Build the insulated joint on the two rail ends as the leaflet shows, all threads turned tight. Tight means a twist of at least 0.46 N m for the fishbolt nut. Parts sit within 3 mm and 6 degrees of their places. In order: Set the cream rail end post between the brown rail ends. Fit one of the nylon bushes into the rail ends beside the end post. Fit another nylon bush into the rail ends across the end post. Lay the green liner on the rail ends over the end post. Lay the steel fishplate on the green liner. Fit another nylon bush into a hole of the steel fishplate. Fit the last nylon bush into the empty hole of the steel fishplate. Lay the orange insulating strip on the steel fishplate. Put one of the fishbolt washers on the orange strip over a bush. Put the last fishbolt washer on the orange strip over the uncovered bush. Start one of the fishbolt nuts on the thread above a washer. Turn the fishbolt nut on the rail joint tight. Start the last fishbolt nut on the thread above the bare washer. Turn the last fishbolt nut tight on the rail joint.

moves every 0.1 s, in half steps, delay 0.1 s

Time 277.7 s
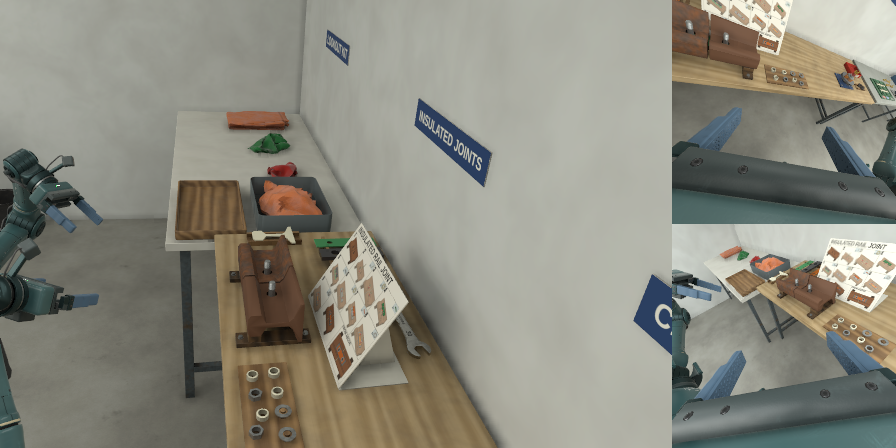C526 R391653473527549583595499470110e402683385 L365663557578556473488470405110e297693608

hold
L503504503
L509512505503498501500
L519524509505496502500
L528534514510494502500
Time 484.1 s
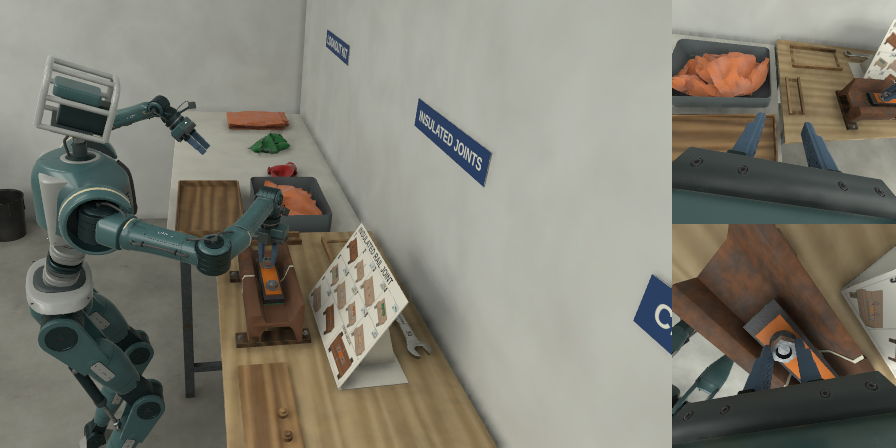C526 R469720624500600500590500457029e442676555 L399672733575567500500500400050e291666745

R502500499500612500500
R502500499500612500500
R502500499500612500500
R502500499500612500500
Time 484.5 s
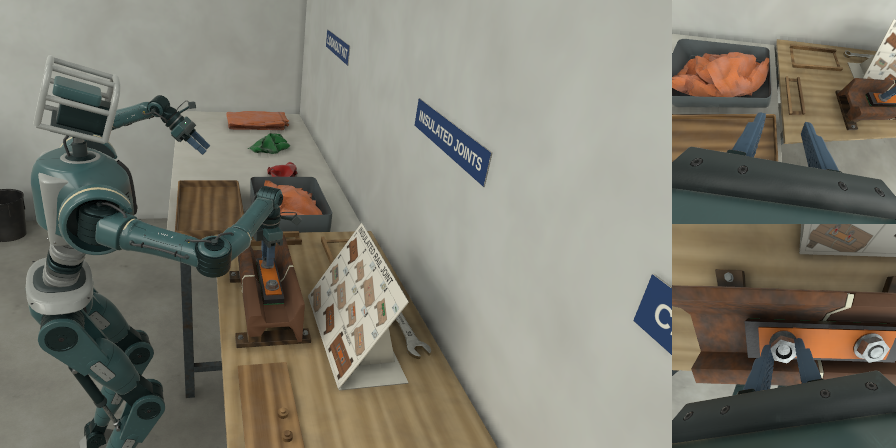C526 R469720624500600500528500404029e442677555 L399672733575567500500500400050e291666745

R502500499500612500500e500500500
R502500499500612500500
R502500499500612500500
R502500499500612500500
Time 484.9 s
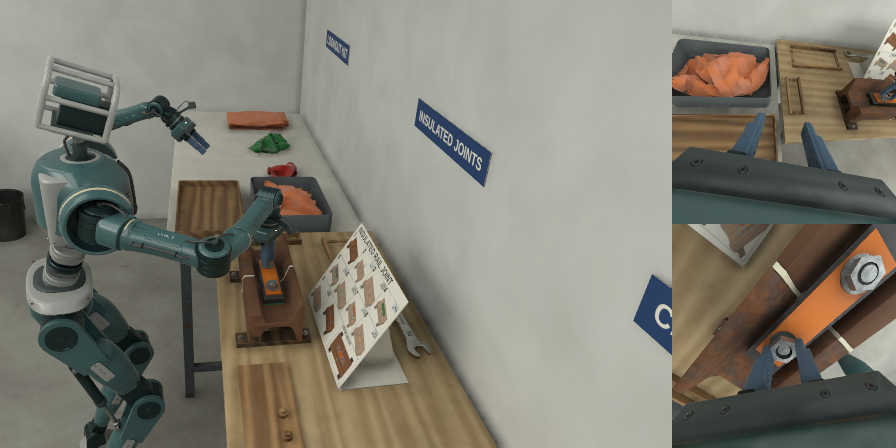C526 R469720624500600499448499414029e442678555 L399672733574567500500500400050e291666745

R502500499500608500500
R502500499500592500500
R502500499500572500500
R502500499500542500500
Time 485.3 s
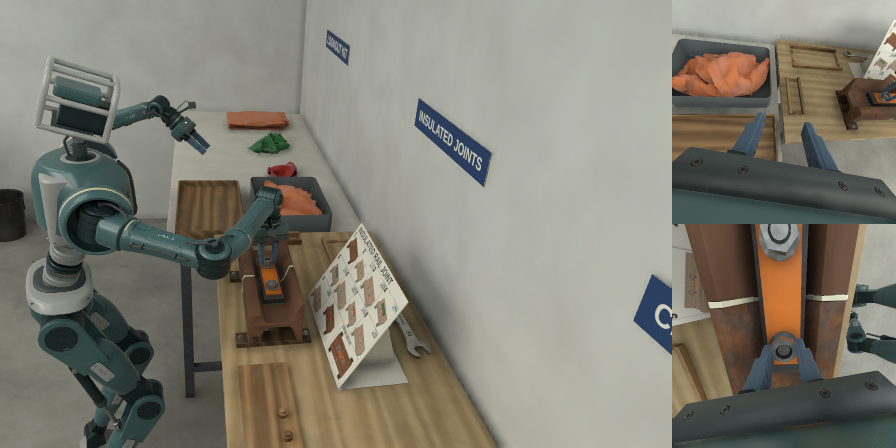C526 R469720624499600499404499471029e442679556 L399672733575567500500500400050e291666745

hold
hold
R502500499500500500512
hold
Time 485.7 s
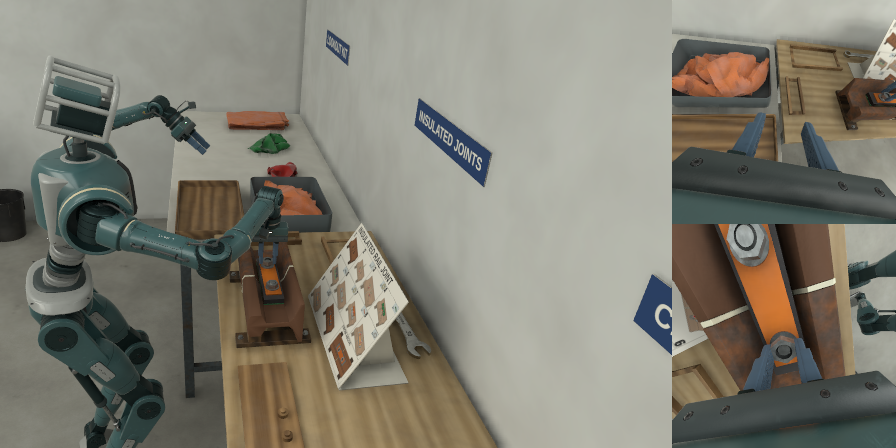C526 R469720624499600499401499483029e442679556 L399672733575567500500500400050e291666745

hold
hold
R498500501500492500500
R500500500500452500500
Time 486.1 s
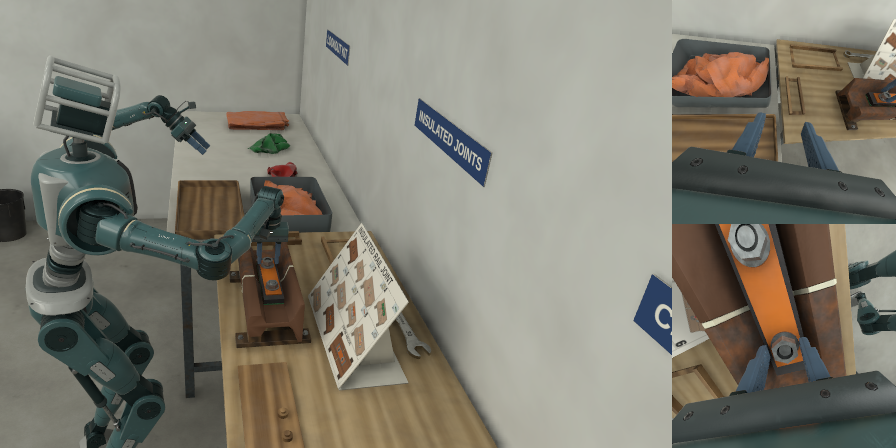C526 R469720624499600499402499483041e442679556 L399672733574567500500500400050e291666745

R500500500500412500500
R500500500500394500500
R500500500500390500500
R500500500500388500500
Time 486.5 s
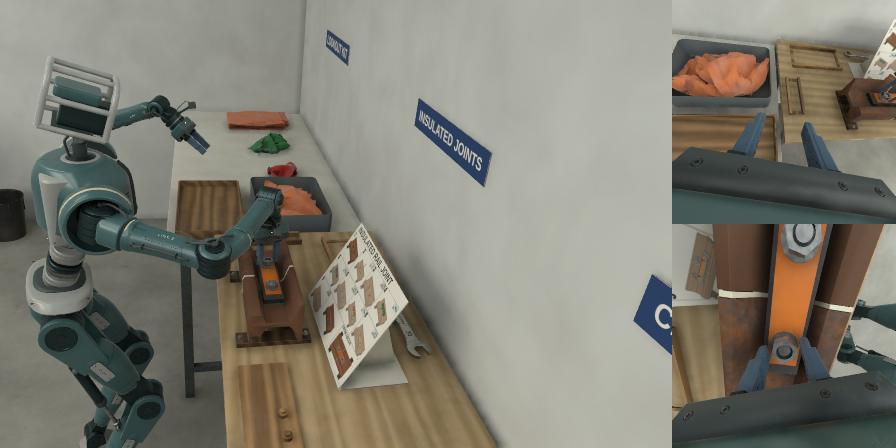C526 R469720624499600499431499427041e442678556 L399672733574567500500500400050e291666745

R500500500500388500500
R500500500500388500500
R500500500500390500500
R500500500500388500500
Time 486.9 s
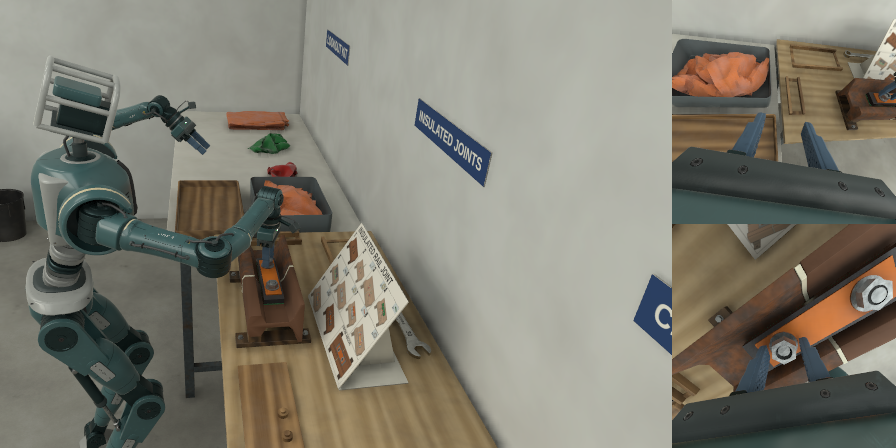C526 R469720624500600499508499400041e442677555 L399672733574567500500500400050e291666745

R500500500502388499500
R500500500502390499500
R500500500500390500500
R500500500500390500500
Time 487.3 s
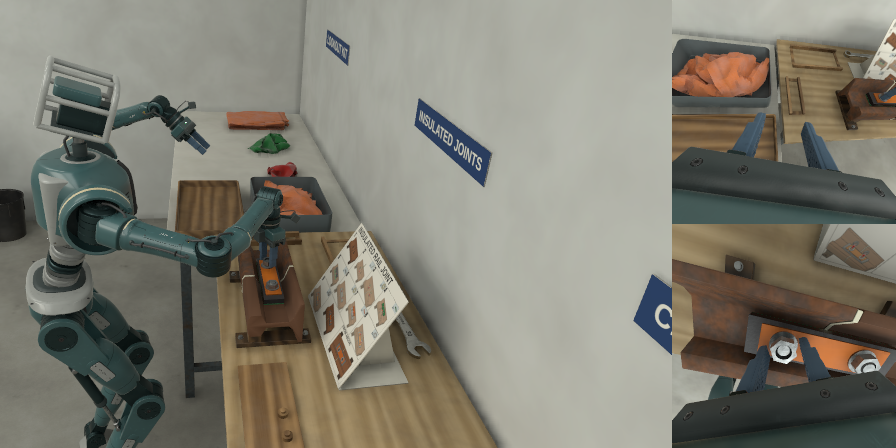C526 R469720624500600500579500439041e442676555 L399672733574567500500500400050e291666745

R500500500500388500500
R500500500500388500500
R500500500500390500500
R500500500500390500500
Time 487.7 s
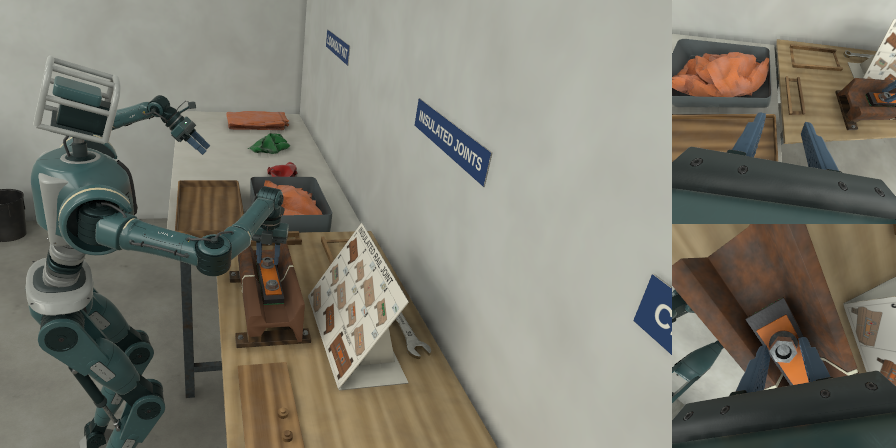C526 R469720624499600500599501517041e442675554 L399672733574567500500500400050e291666745

R500500500500388500500
R500500500500390500500
R500500500500390500500
R500500500500388500500
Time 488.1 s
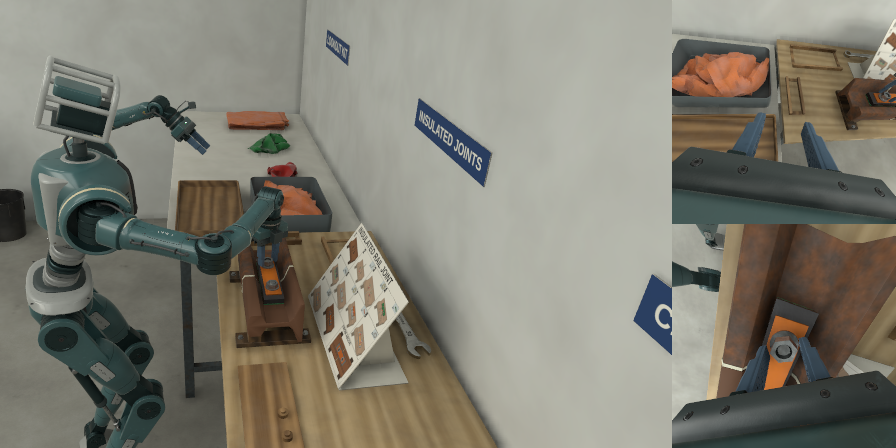C526 R469720624499600500554501584041e442674555 L399672733574567500500500400050e291666745

R500500500500390500500
R500500500500388500500
R500500500500392500500
R500500500500408500500
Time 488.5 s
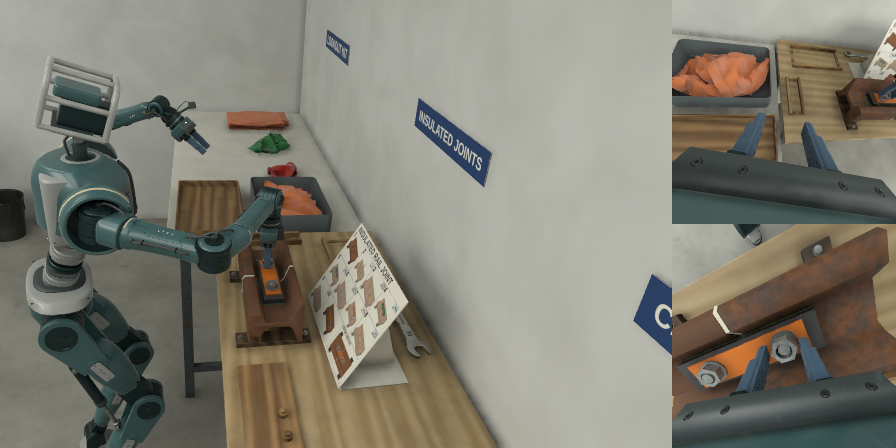C526 R469720624499600500474500597041e442674555 L399672733574567500500500400050e291666745

R500500500500428500500
R500500500500460500500
R500500500500486500500
hold
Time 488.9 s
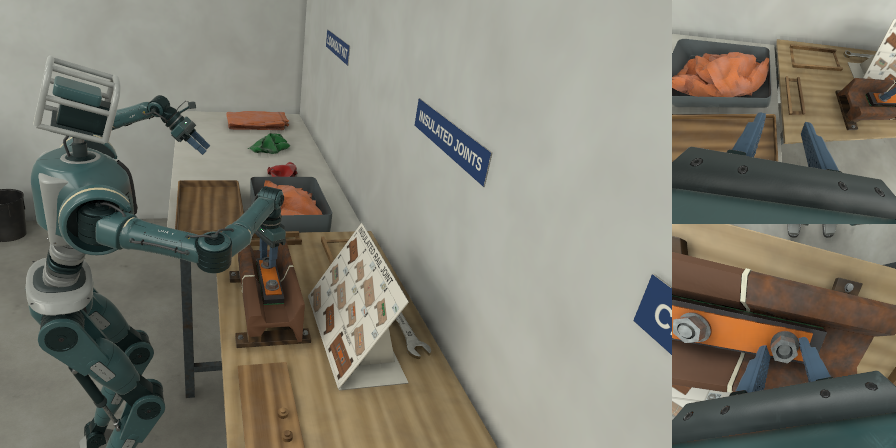C526 R469720624499600499436500577041e442674555 L399672733574567500500500400050e291666745

hold
R500500500500502500476
hold
R500500500500500500500
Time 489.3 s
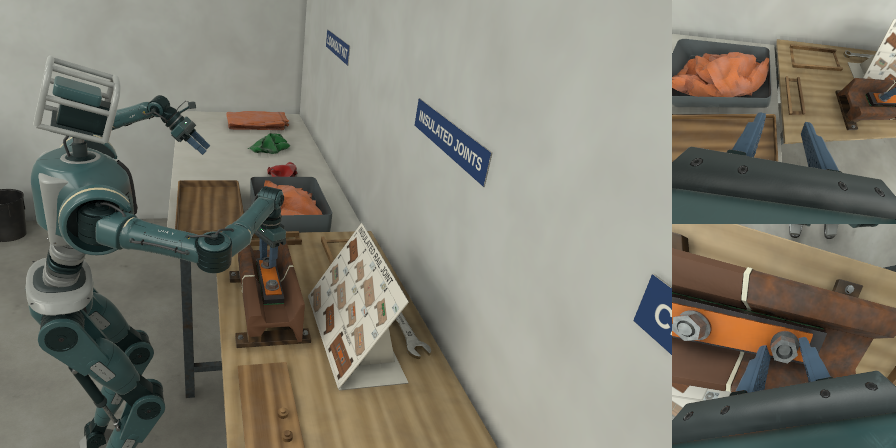C526 R469720624499600499436500577032e442674555 L399672733574567500500500400050e291666745

hold
R500500500500508500490
R500500500500546500490
R500500500500588500500
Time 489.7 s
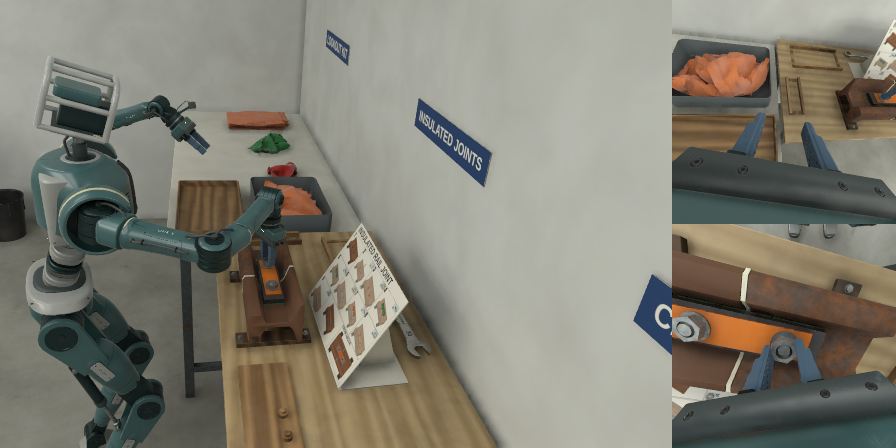C526 R469720624499600500441500581029e442674555 L399672733574567500500500400050e291666745

R500500500500608500500
R500500500500610500500e500498500
R500500500500610500500
R500500500500612500500
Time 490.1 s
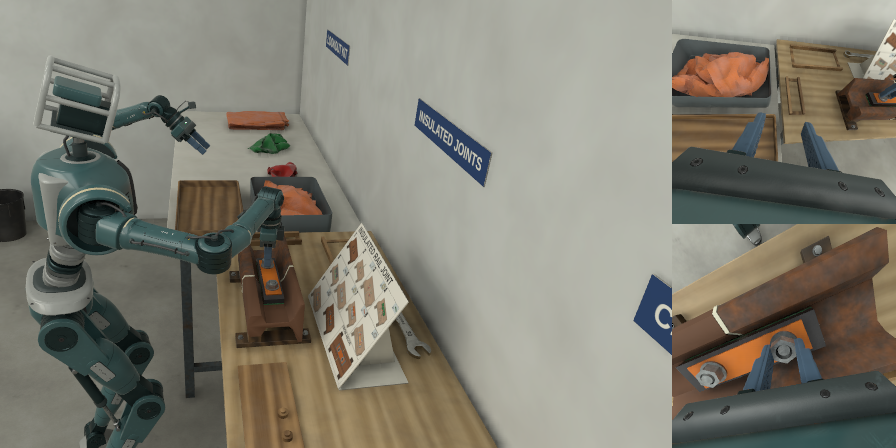C526 R469720624499600500516500599029e442674554 L399672733574567500500500400050e291665745

R500500500500612500500
R500500500500610500500
R500500500500610500500
R500500500500612500500
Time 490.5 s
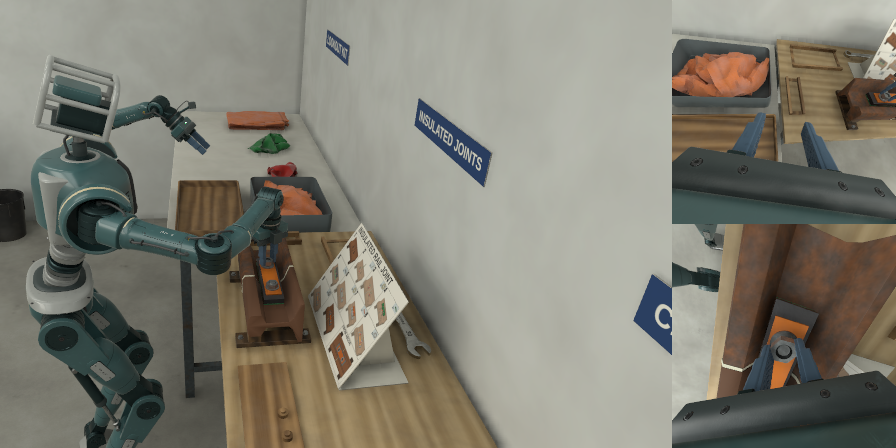C526 R469721624499600500583501555029e442675554 L399672733574567500500500400050e291665745

R500500500500612500500
R501500502500612500500
R501500502500610500500
R503500501500610500500e501500502
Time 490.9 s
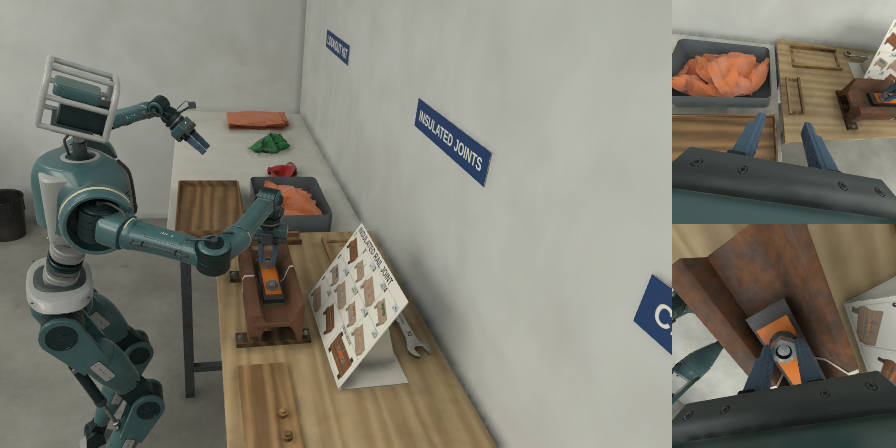C526 R469721624500600500597500476029e442676555 L399672733574567500500500400050e291665745

R502500499500612500500
R502500499500612500500
R502500499500612500500
R503500501500612500500
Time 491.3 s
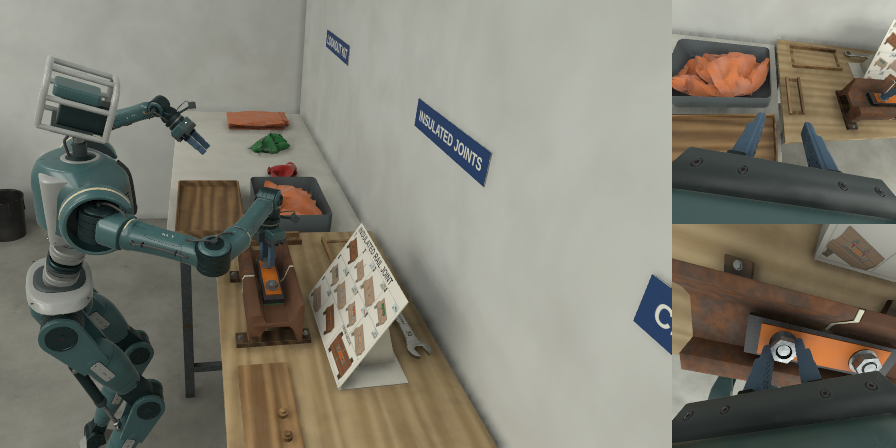C526 R469721624500600500547500412029e442677555 L399672733575567500500500400050e291666745

R503500501500612500500
R502500499500612500500
R502500499500612500500
R502500499500610500500
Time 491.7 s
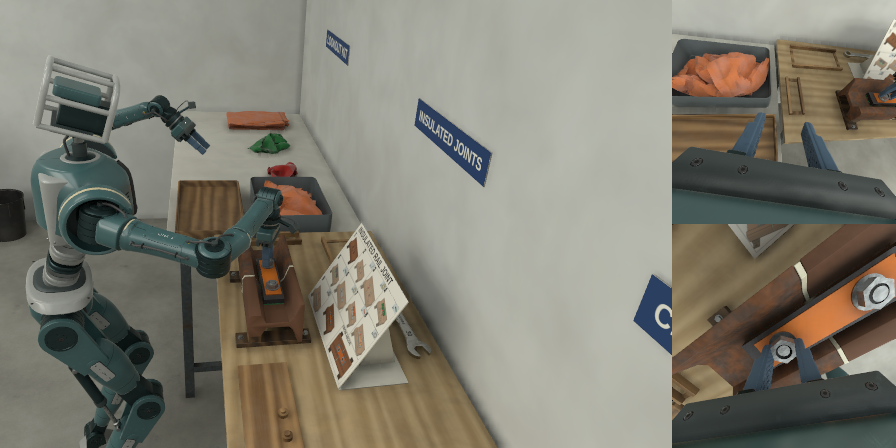C526 R469721624500600499467499406029e442678555 L399672733575567500500500400050e291666745

R502500499500612500500e500500500
R502500499500608500500
R502500499500594500500
R502500499500572500500
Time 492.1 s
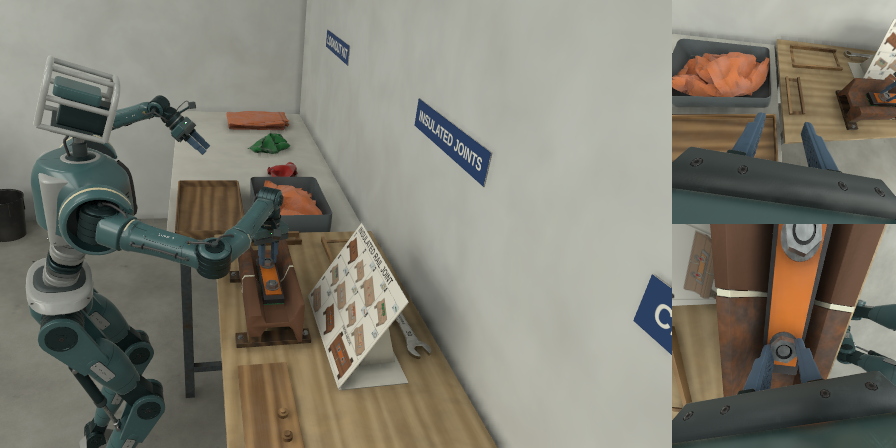C526 R469721624499600499409499459029e442679556 L399672733574567500500500400050e291666745

R502500499500540500500
hold
R502500499500502500500
hold
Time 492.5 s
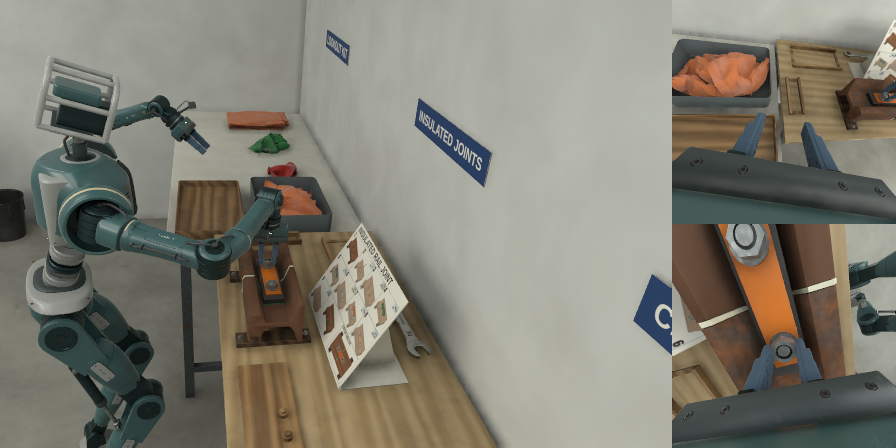C526 R469721624499600499401499483029e442679556 L399672733575567500500500400050e291666745

R502500499500500500512
hold
hold
hold
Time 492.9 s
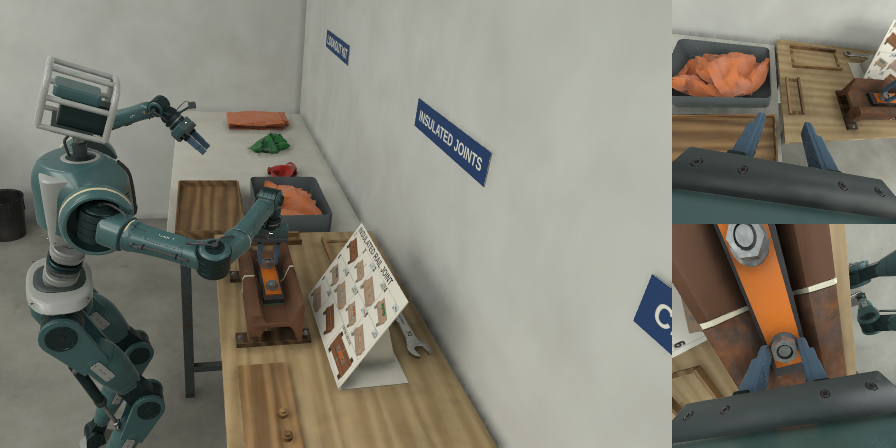C526 R469721624499600499401499483041e442679556 L399672733574567500500500400050e291666745

R500500500500492500500
R500500500500454500500
R500500500500412500500
R500500500500392500500
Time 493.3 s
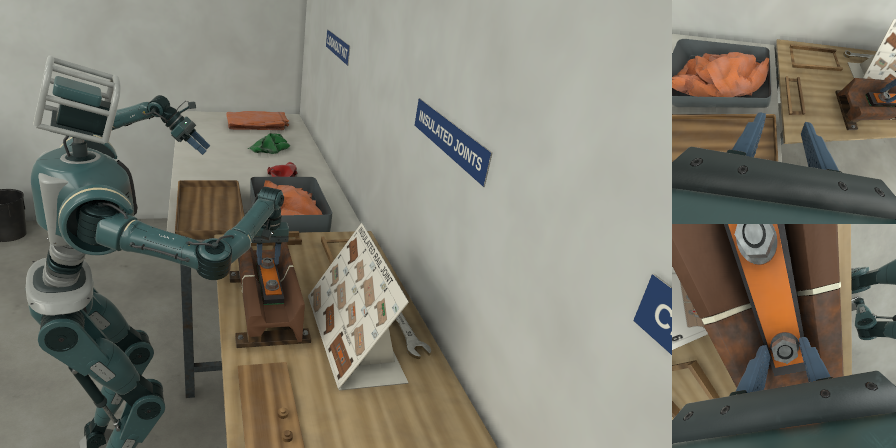C526 R469721624499600499408499461041e442679556 L399672733574567500500500400050e291666745

R500500500502388499500
R500500500502388499500
R500500500500390500500
R500500500500390500500
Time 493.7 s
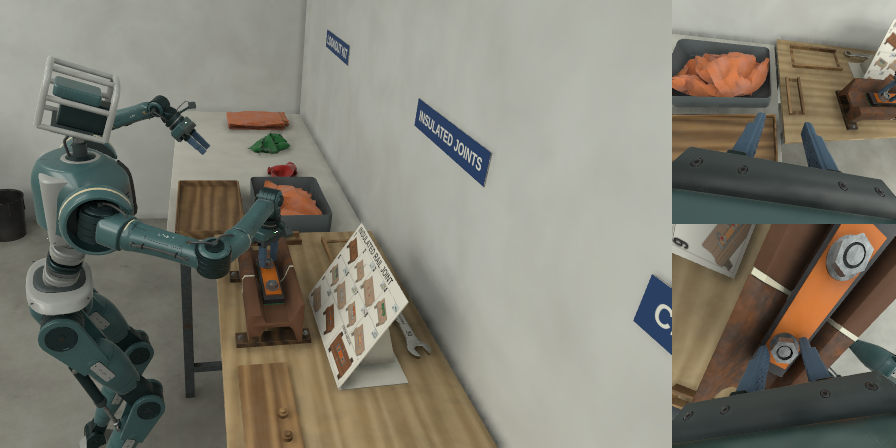C526 R469721624500600500467500406041e442678555 L399672733574567500500500400050e291666745

R498500501500390500500
R500500500500388500500
R500500500500388500500
R500500500500390500500
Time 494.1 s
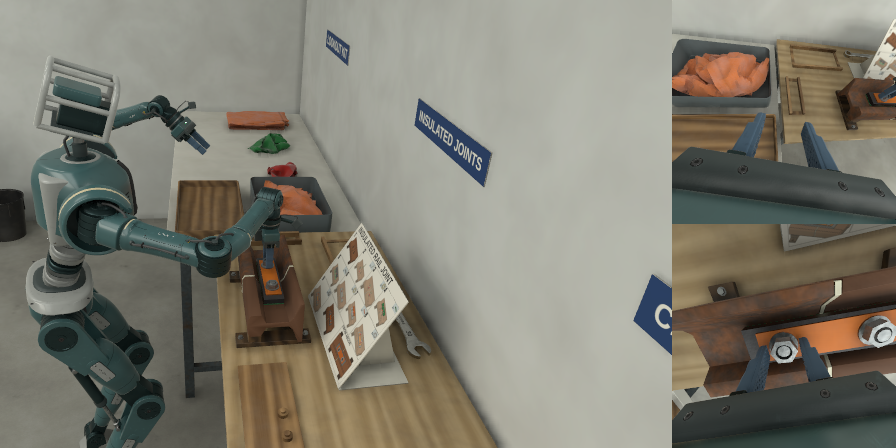C526 R469721624499600500547500412041e442677555 L399672733574567500500500400050e291666745

R500500500500388500500
R500500500500388500500
R500500500502390499500
R500500500502390499500
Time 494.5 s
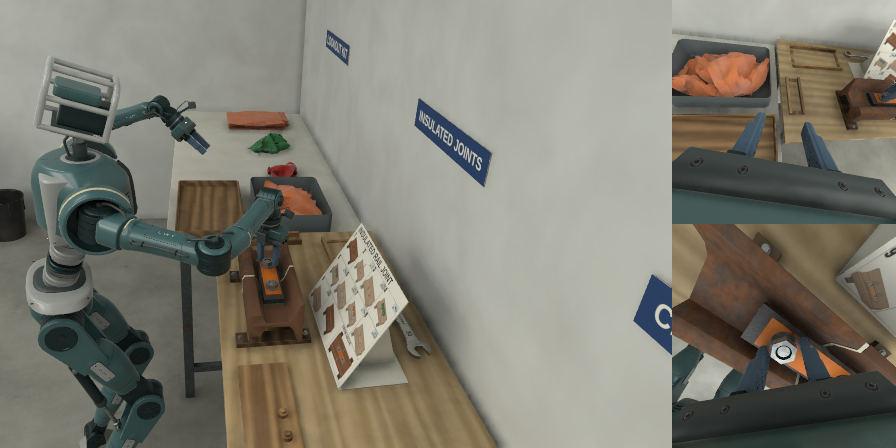C526 R469721624499600500597501475041e442676555 L399672733574567500500500400050e291666745

R500500500500388500500
R500500500500388500500
R500500500500388500500
R500500500500390500500
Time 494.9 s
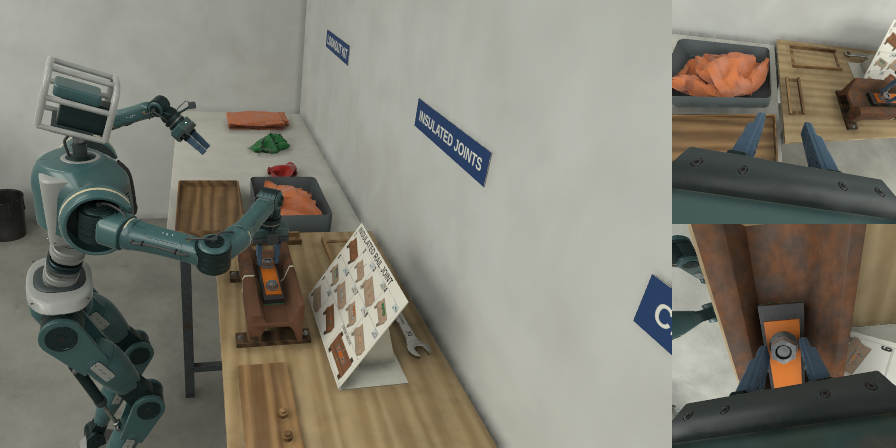C526 R469721624499600500583501555041e442675554 L399672733574567500500500400050e291666745

R500500500500390500500
R500500500500388500500
R500500500500388500500
R500500500500388500500
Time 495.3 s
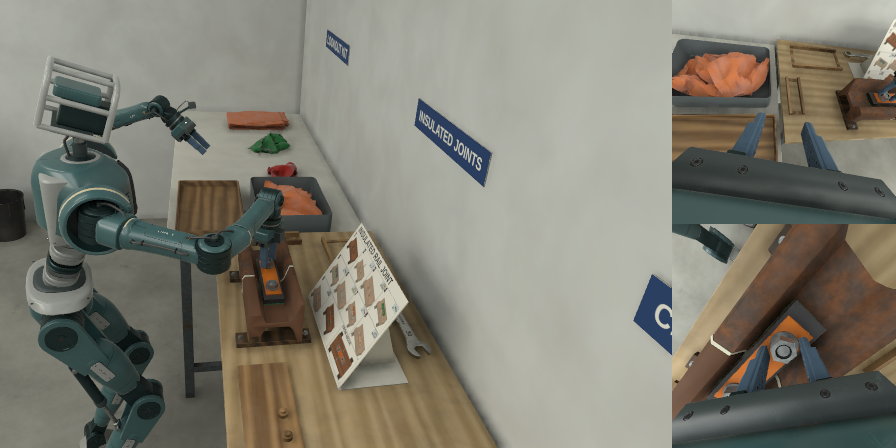C526 R469721624499600500516500599041e442674555 L399672733574567500500500400050e291666745

R500500500500392500500
R500500500500408500500
R500500500500430500500
R500500500500460500500
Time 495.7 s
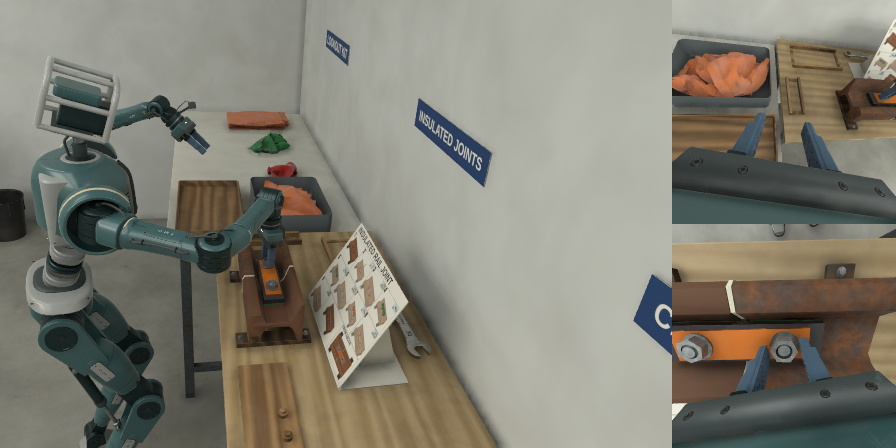C526 R469721624499600500445500584041e442674555 L399672733574567500500500400050e291666745

hold
hold
hold
R500500500500500500476
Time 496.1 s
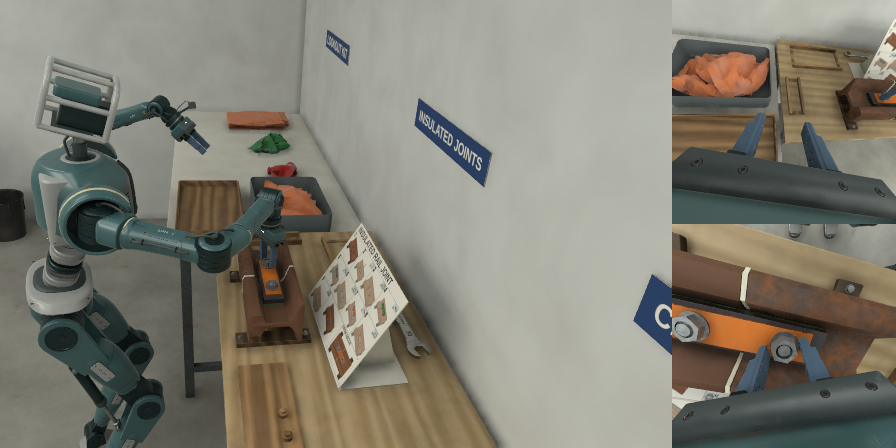C526 R469721624499600499436500577041e442674555 L399672733574567500500500400050e291666745

hold
hold
hold
hold
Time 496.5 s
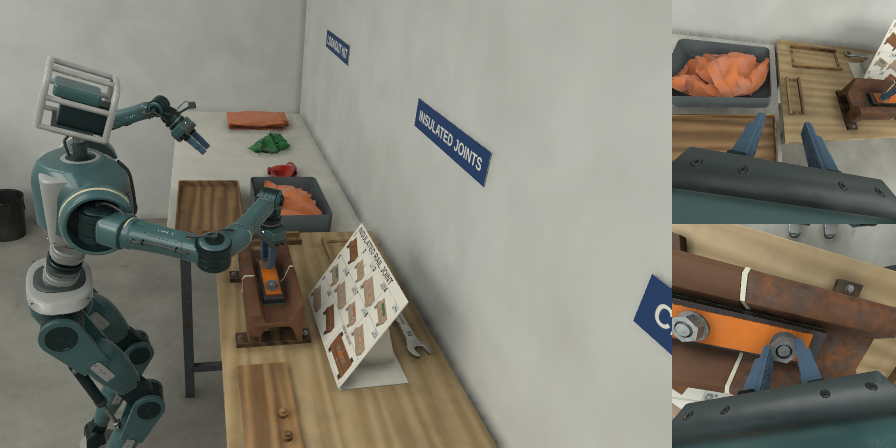C526 R469721624499600500436499577029e442674555 L399672733574567500500500400050e291666745

hold
R499500498500524500500
R499500498500570500500
R500500500500600500500
R500500500500610500500
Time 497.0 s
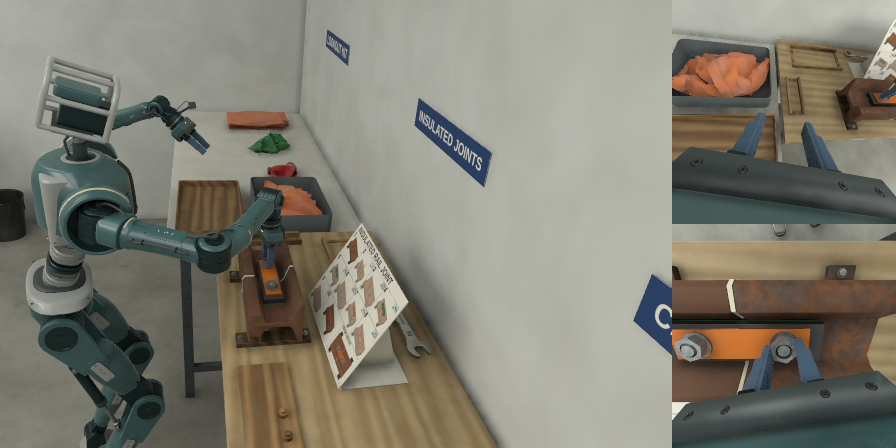C526 R469721624499600500475500597029e442674555 L399672733574567500500500400050e291666745

R500500500500610500500e501498502
R500500500500612500500
R500500500500612500500
R500500500500610500500
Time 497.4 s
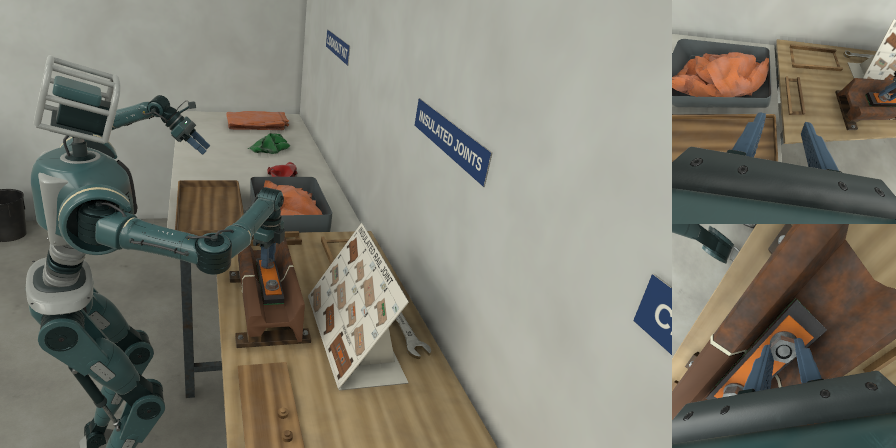C526 R469721624499600500555500584029e442674554 L399672733574567500500500400050e291666745

R500500500500610500500
R500500500500612500500
R501500502500612500500
R501500502500612500500
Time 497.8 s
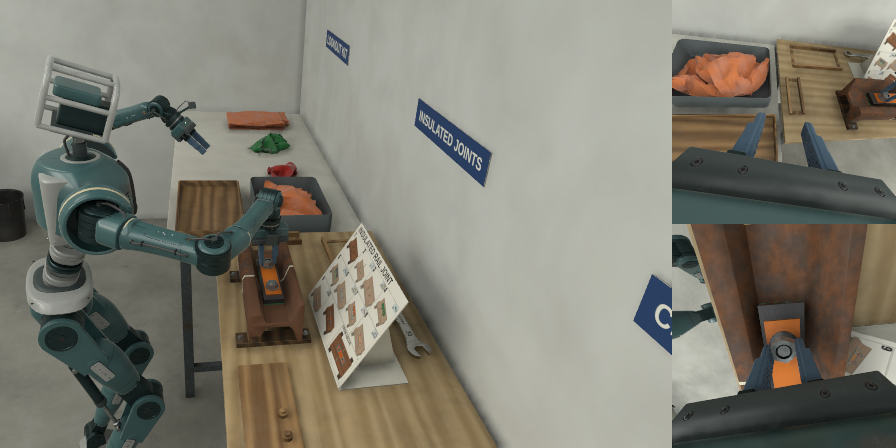C526 R469721624500600500599500517029e442676554 L399672733574567500500500400050e291666745

R501500502500612500500
R501500502500610500500
R503500501501610502500
R503500501501612502500e500500500
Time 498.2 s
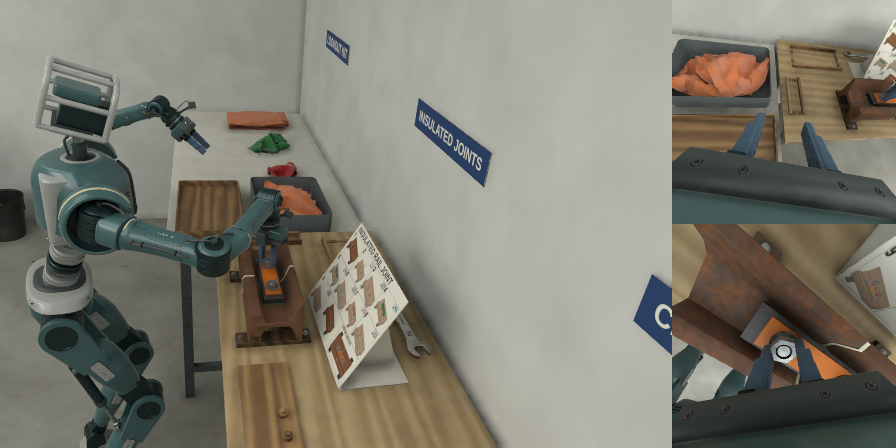C526 R469721624500600500579500439029e442677555 L399672733575567500500500400050e291666745

R503500501500612500500
R503500501500612500500
R503500501500612500500
R503500501500612500500
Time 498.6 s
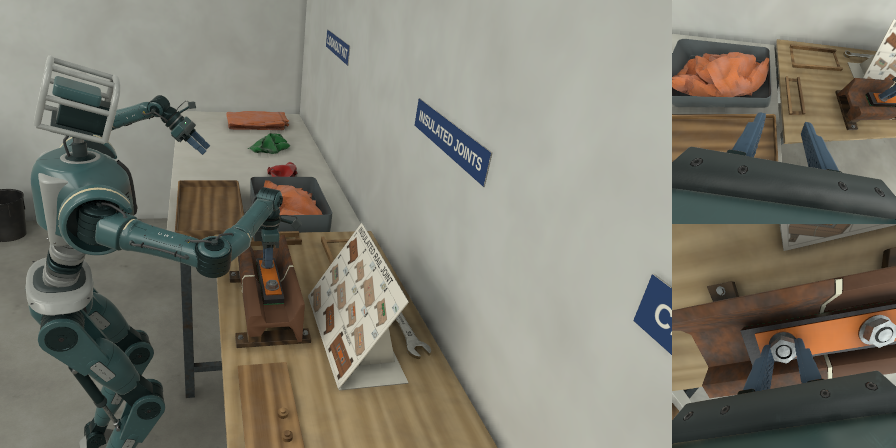C526 R468721624500600499508499400029e442677555 L399672733575567500500500400050e291666745

R502500499500612500500
R502500499500612500500
R502500499500612500500
R502500499500610500500
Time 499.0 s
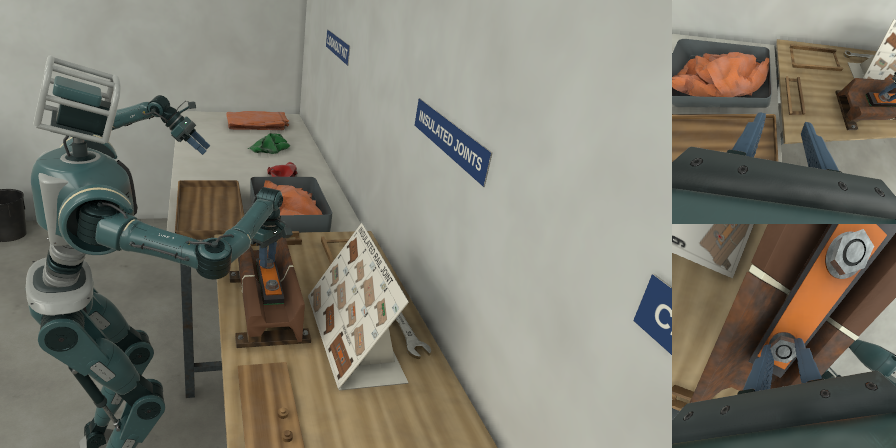C526 R468721624500600499431499427029e442679556 L399672733575567500500500400050e291666745

R502500499500600500500
R502500499500584500500
R502500499500558500500
R502500499500526500500
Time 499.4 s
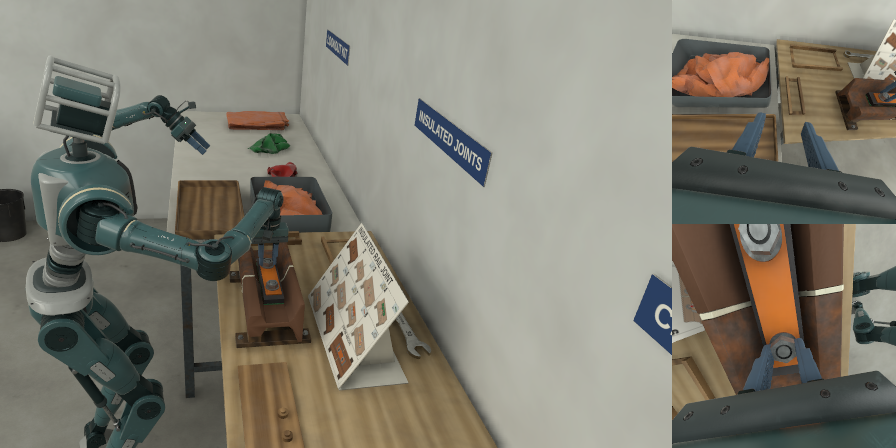C526 R469721624499600499402499480029e442680556 L399672733575567500500500400050e291666745

hold
hold
R501500497500500500512
hold
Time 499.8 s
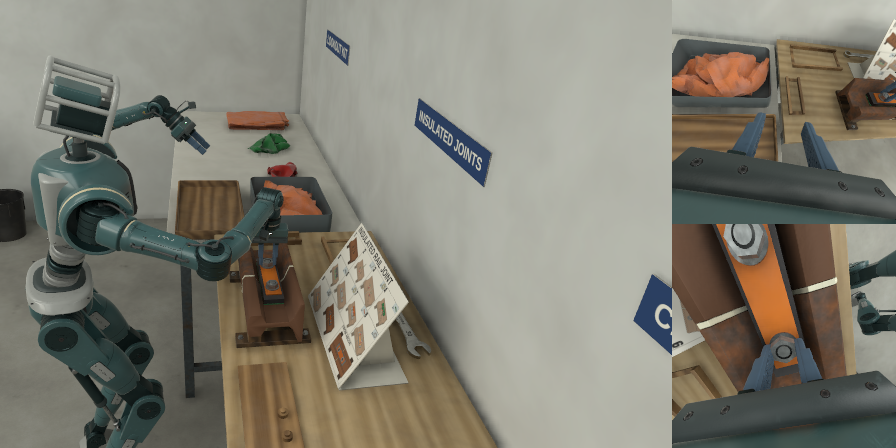C526 R469721624499600499401499483031e442680556 L399672733575567500500500400050e291666745

hold
hold
R501500502500492500500
R500500500500454500500
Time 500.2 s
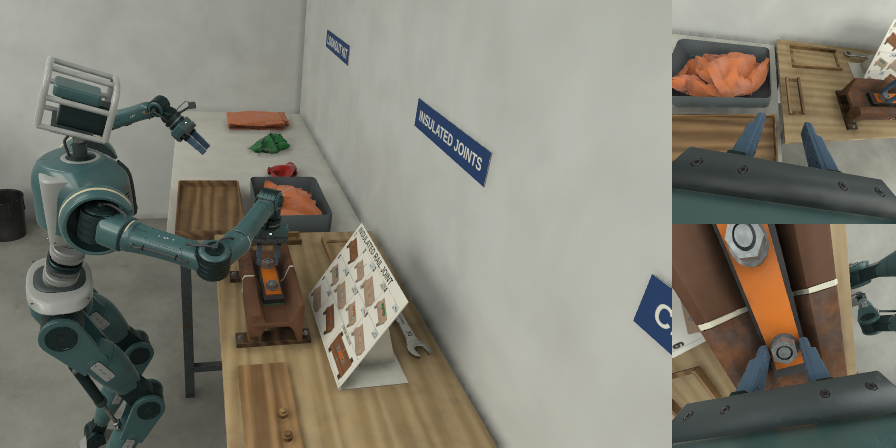C526 R469721624499600499402499481041e442680556 L399672733574567500500500400050e291666745

R500500500500412500500
R500500500500392500500
R500500500500388500500
R500500500500390500500
